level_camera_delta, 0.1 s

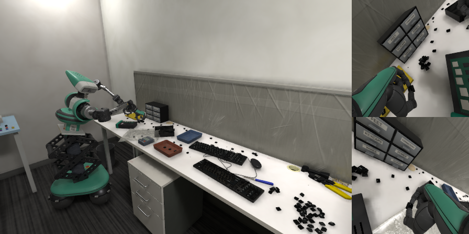R -345 616 1666, 1 100 1, 91 -1 40, 4, tips 19 33 106, 18 59 108, 7 45 64, -11 42 58, -22 42 52. L -528 622 1892, 0 100 -1, -91 -1 -41, 3, tips 17 -33 106, 18 -59 108, 7 -44 64, -10 -41 57, -22 -41 52. Base. Camera 702, 0 33 95, 100 1 0

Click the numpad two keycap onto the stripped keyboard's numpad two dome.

R500500500500500500497t500502499i501496498m500500500r500500500l500500500 L500500500500500500497t500496498i501503498m500500500r500500500l501500500 B496469503
